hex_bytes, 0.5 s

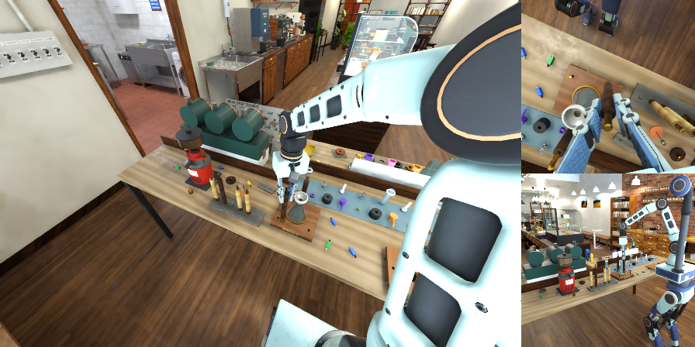R 91 493 393, 1 100 -5, -97 0 -24, 21. Base. Head 25 44. Camera 724, 0 69 72, 100 0 0

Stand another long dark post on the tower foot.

A2737E8AA7F477BAE2EDC800800800800800
